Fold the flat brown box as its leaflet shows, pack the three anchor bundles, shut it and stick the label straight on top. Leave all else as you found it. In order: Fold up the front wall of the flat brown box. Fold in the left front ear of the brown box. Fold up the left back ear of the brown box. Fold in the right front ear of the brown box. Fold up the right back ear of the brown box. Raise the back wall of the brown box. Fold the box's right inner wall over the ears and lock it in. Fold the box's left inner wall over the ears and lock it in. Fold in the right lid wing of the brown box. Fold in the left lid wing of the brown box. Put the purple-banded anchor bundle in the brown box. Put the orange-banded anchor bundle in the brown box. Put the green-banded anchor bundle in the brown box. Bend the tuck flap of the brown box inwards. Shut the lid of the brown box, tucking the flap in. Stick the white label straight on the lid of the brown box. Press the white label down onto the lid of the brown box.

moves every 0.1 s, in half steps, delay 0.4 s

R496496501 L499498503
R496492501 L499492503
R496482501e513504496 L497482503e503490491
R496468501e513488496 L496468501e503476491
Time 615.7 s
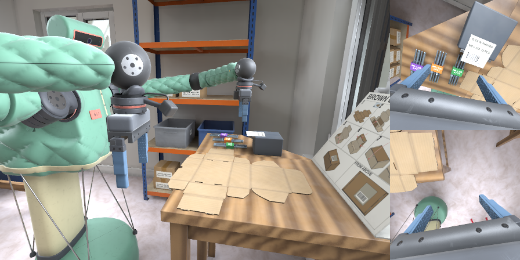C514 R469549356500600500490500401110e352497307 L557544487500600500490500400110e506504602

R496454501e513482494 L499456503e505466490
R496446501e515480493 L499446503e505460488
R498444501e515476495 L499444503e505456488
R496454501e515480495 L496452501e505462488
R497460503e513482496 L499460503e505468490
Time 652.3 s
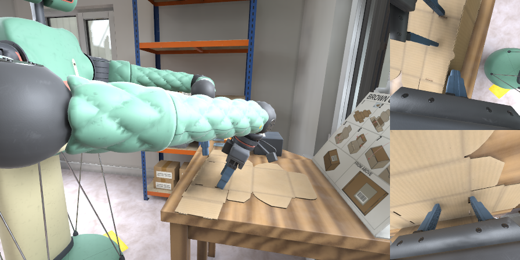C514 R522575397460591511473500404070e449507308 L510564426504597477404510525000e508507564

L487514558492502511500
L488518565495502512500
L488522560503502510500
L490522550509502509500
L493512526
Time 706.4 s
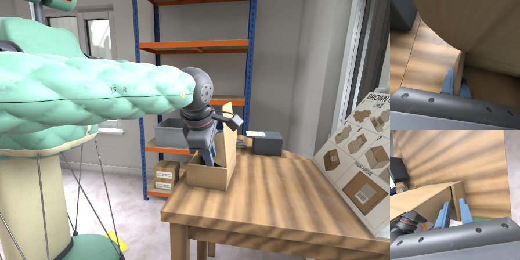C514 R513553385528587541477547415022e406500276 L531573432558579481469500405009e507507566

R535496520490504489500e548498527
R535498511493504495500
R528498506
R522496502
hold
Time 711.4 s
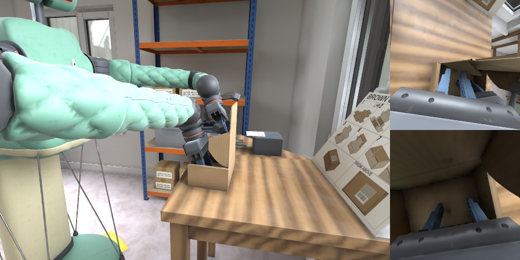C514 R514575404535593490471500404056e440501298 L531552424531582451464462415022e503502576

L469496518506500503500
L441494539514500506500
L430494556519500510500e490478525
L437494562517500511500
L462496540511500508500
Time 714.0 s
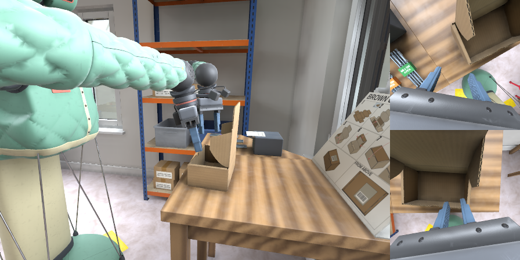C514 R504551399525597497504496400026e432486292 L517551452506599489414500449064e500487582

R476488458493438513500 L540498603501458502500e451508566
R473494456493436513500 L542500607499454503500e450512560
R475490457493436513500 L540496603499456503500e452512554
R478482453493438513500 L541498605500454500500e451510553
R490462442494448510500 L538500604500454500500e452508547
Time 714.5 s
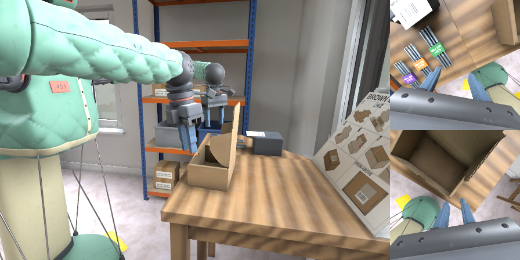C514 R497548388513599503561494421026e420483284 L526550481503600500421503439064e489484599

R506436434495460507500 L538500600501458502500e460504536
R518420434498478505500 L536512596501460502500
R530412437 L532526585500464500500
R532414441 L519544549500478500500
R531418446 L505552518
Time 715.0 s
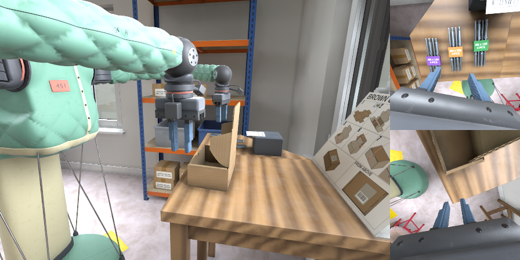C514 R493542374502600501593499464026e410480279 L537551510501600500454500411064e472486617

R522436455e503476505 L498532501
R515450468
R505472484
L497496499
hold
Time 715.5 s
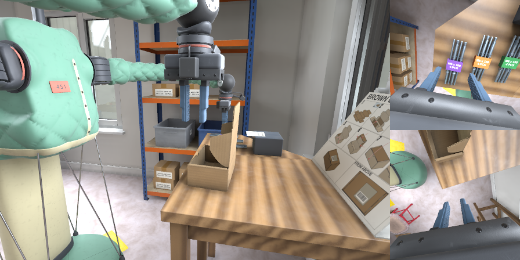C514 R501520358500600501595501470026e405474277 L543561525500600500474500404064e465490624

R499500498
hold
hold
R495498498
R495498496 L499494498
hold
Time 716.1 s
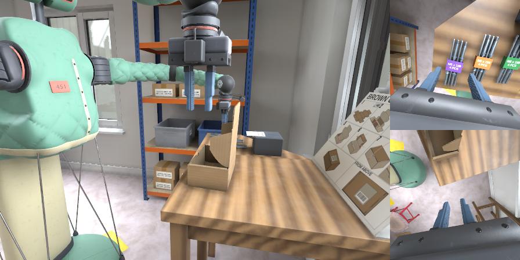C514 R503515355500600501595501470026e404471277 L543562525500600500474500404064e464491624

hold
hold
L496532500
L495564503e516516487
L495568503e516514487
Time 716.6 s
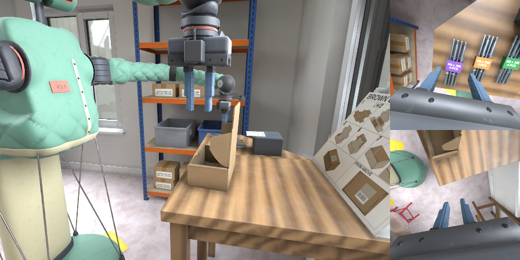C514 R503515355500600501595500470026e403471277 L543561525500600500474500404064e465490624

R497498499 L497550499
L497526499
hold
hold
hold
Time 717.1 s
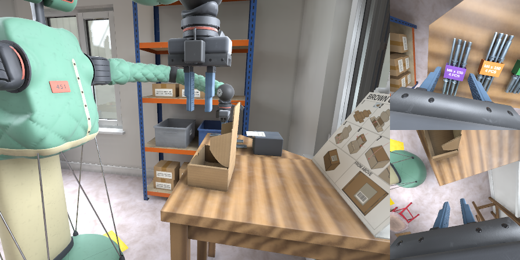C514 R503515355500600501595501470026e403471277 L543574526500600500474500404064e465493623

L499496498500498500460
L499498498500498500460
L497498499500500500460
L497496499500502500460
L497496499500500500490
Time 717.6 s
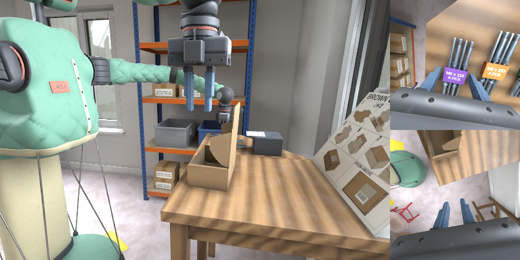C514 R503515355500600501595500470026e403471277 L543576526501600500474500404064e466494623

L497496499500500500490
L497490499500500500490
L497468499
L499440498
L498412496
L494396489500504500500e506474495
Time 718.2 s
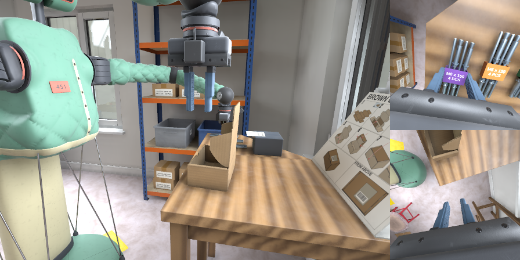C514 R503515355500600501595501470026e403471277 L543576526500600500474500403047e466494623

L482410460502518499500e524476481
L469430426502534499500e542478465
L460464401502546499500e557488453
R499500498500498500500 L456486390501552497500e564496442
R497498499 L456498388501552497500e565494439
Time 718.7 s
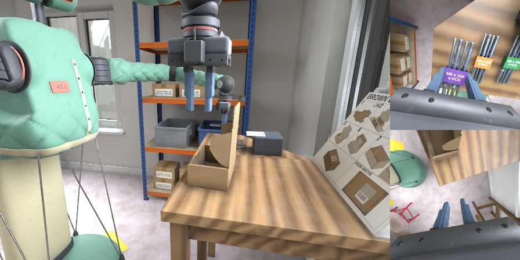C514 R503515355500600501595500470026e403471277 L542559525500600499473500404047e464490624

L453498387501552497500e568496431
L453494387501552497500e568496427
L454496389501552497500e567494420
L455496386502552499500
L457496387502552499500
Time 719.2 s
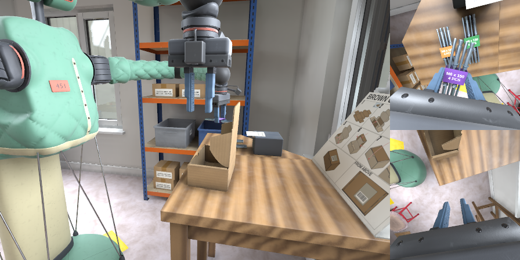C514 R503516355499600500596501471026e404471277 L532551499502600501436502424047e477486613

L460498383499550498500e566500396
L463498384499548498500e561498396
L465498385499548498500e557500392
L468500386501546497500e553504385
L469502388501544497500e547506381
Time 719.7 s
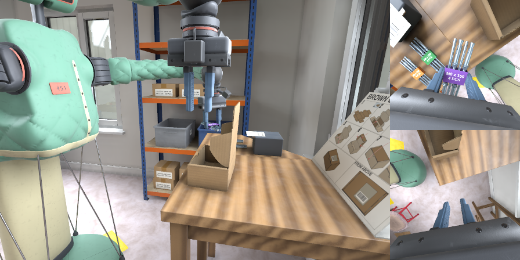C514 R503515354500600501596501471026e403472277 L520551468504600501407504464047e495484591

L472500389499542498500e540508385
L476500402499538498500e530506397
L480498422499530498500
L488498459499516498500
hold
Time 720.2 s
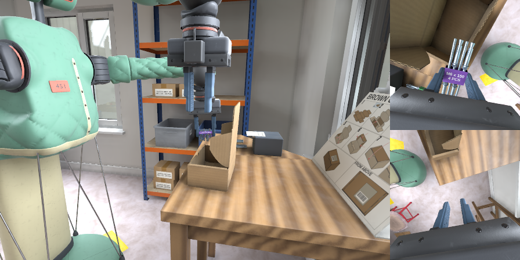C514 R503515354500600501596501471026e403470277 L512551435506600499401506509047e509483561

hold
hold
hold
hold
hold
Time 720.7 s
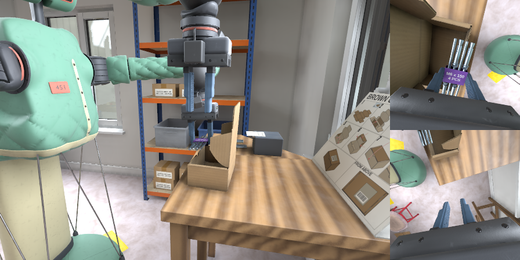C514 R503515354500600501596501471026e404471277 L508552418507600498405507531047e514483544

L500498504
hold
hold
hold
hold
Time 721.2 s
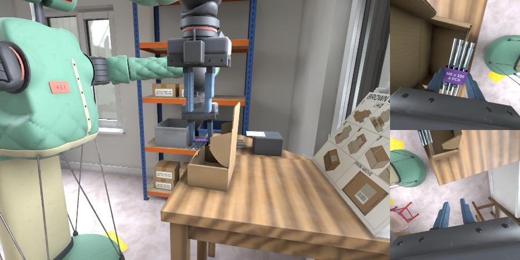C514 R503515354500600501596501471026e403471277 L508552418507600498405507531047e514483544

L521508485
L543522469
L543542471
L533560481e507540469
L518568491e506540477
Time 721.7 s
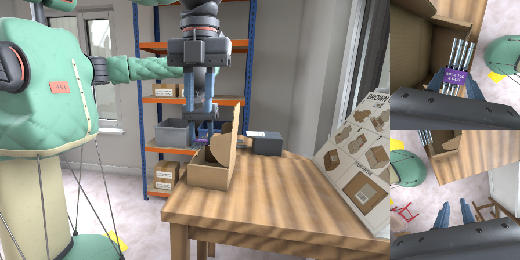C514 R503515354500600501596501471026e403471277 L508552418507600497405507530047e514483544

L508568498e502540483
L504556503
L501538502
L498518501
hold
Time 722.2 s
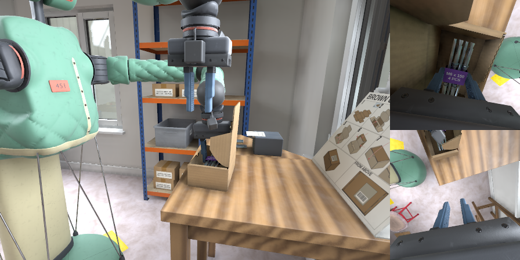C514 R503516354500600501596501471026e403470277 L518568411506600498405507530047e516490537

hold
L499500503500500500516
hold
hold
L496500502
L496494502
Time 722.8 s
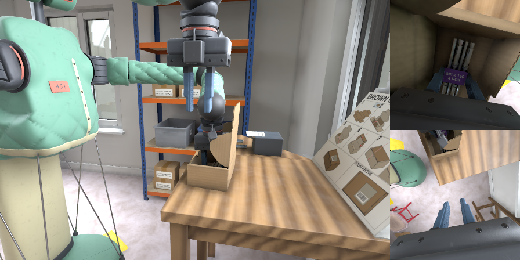C514 R503515354500600501596500471026e403471277 L518575411507600498405507531048e516495537

L496468502
L496436502
Re512504505 L496408502e500458500
L493398508e498448505
L470422529
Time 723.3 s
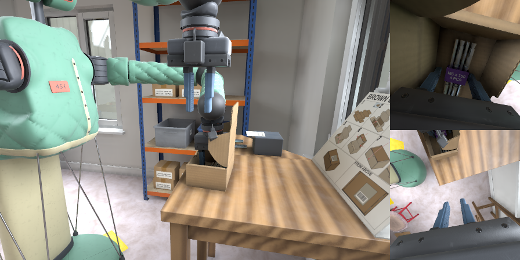C514 R503515354500600501596501471026e403471277 L518574411506600498405507531064e516495536

L450454555500496500500
L456480581499484503500
L477490600499470503500
L501494607499458503500e473500591
L520494609499448503500
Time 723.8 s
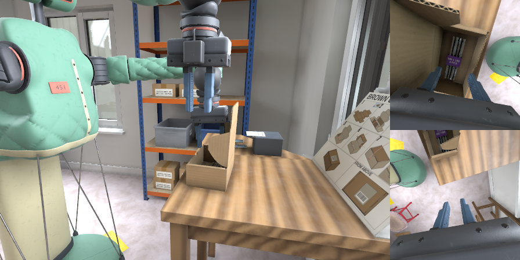C514 R503515354500600501596501471026e403471277 L513553415507600498405507530064e515484541

L530496606499444503500
L535498603499444503500
L543496604499444503500e459506582
L545496600499444503500e459500573
L549498599499442503500
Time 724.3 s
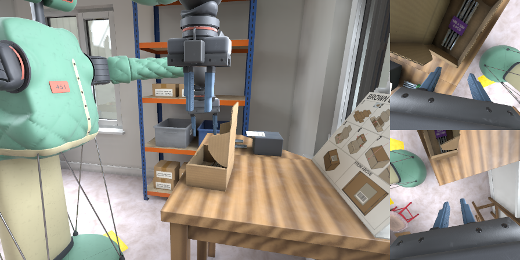C514 R503515354500600501596500471026e403471277 L512551442506600498400506494064e507483566

L550498596499444503500
L555496598499442503500
L554498596499442503500e464506548
L552498592501442502500e465500545
L551500591500444500500e467504540
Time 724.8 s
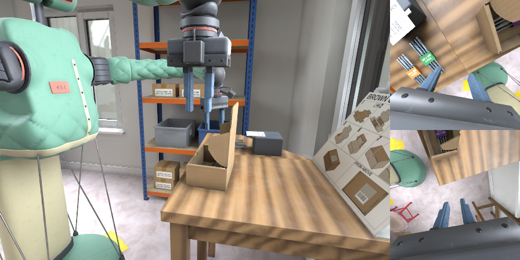C514 R503515354500600501596500471026e403471277 L525551470503600500418503443064e495484590

L549514585498448501500
L543528575499454503500
L525546544501474502500
L508548512502492499500
L499532498
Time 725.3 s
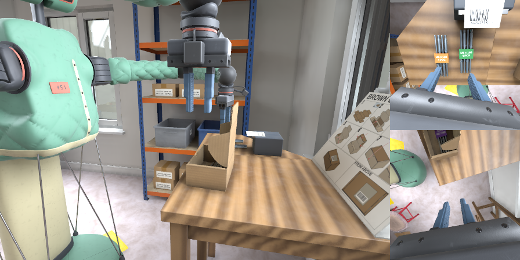C514 R503515355500600501596501471026e403471277 L540551496501600500460500408064e482486607

L496508497
hold
hold
hold
hold
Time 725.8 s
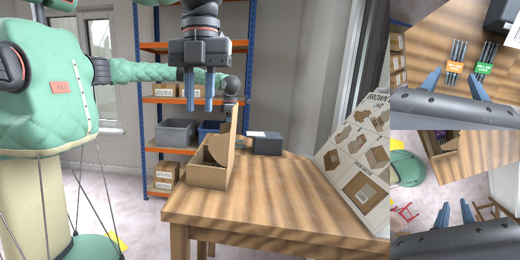C514 R503515355500600501596501471026e403471277 L545562504500600500477500403064e479490611

hold
L498496496
hold
hold
hold
L497530504e511510490
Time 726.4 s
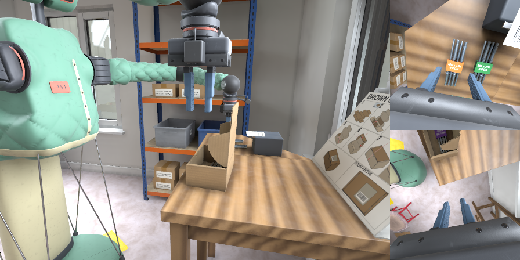C514 R503515355500600501596501471026e403471277 L545562504500600500477500403064e479490611

L497562506e509520491
L497566504e511520490
L498548501
L497526499
hold
hold
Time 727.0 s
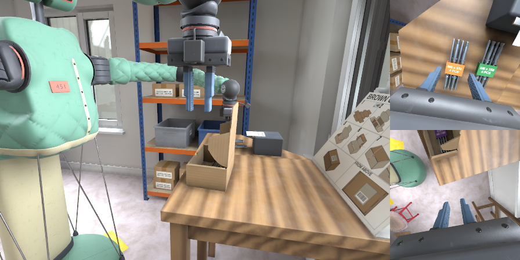C514 R503515355500600501596500471026e403471277 L545569504500600500476500403064e479492611

hold
hold
hold
L498496501500500500460
L498496501500500500460
